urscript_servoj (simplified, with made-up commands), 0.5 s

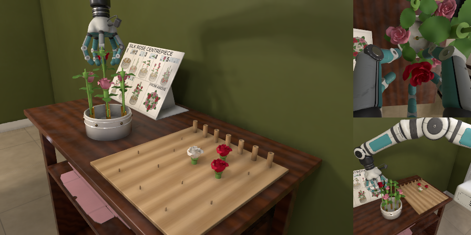R joints -40 68 50 -6 76 -88, 582 414 246, -11 -22 -97, -65 75 -10, 73, tips 0 -45 147, 42 -14 146, 26 36 146, -26 36 146, -42 -14 146. Torso joints 839. Base. Camera 135 -471 418, 63 69 -37, 75 -66 3
servoj([-0.7062, 1.1821, 0.8657, -0.1012, 1.3184, -1.5340])
rq_move(137)
set_thumb([0.000, -0.045, 0.147])
set_index([0.042, -0.014, 0.146])
set_middle([0.026, 0.036, 0.146])
set_ring([-0.026, 0.036, 0.146])
set_little([-0.042, -0.014, 0.146])
set_torso([0.839])
set_base([0.000, 0.000, 0.0000])

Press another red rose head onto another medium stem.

servoj([-0.7067, 1.1561, 0.8533, -0.1039, 1.3669, -1.5369])
rq_move(130)
set_thumb([0.000, -0.047, 0.147])
set_index([0.044, -0.014, 0.146])
set_middle([0.027, 0.038, 0.146])
set_ring([-0.028, 0.038, 0.146])
set_little([-0.043, -0.014, 0.146])
set_base([0.000, 0.000, -0.0002])
